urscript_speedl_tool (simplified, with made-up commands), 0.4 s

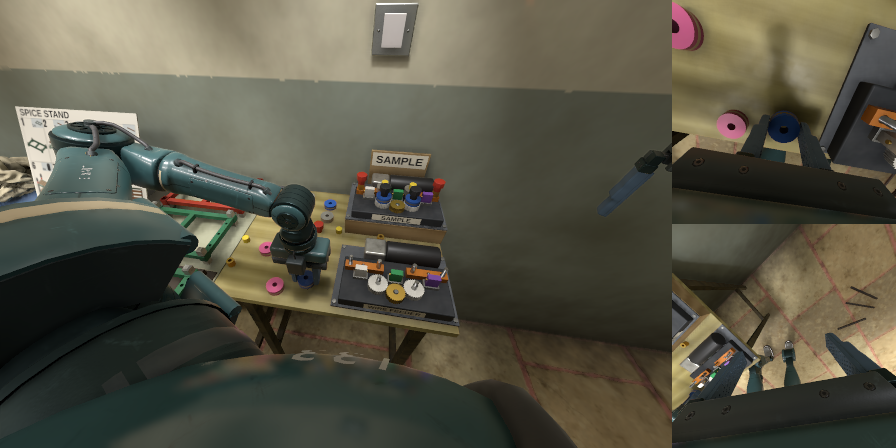R 458 215 226, 0 100 0, 81 0 -58, 110. L -69 447 287, 0 100 0, 99 0 -17, 40. Base. Camera 478, 0 69 72, 100 0 0

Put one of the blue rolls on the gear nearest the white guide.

right: speedl(in_tool([0.000, 0.000, 0.000, 0.00, 0.00, 0.00]), a=5)
right: rq_move(0)
left: speedl(in_tool([0.004, 0.128, -0.159, 0.00, 0.00, 0.00]), a=5)
left: rq_move(171)
set_base([0.000, 0.000, 0.000])
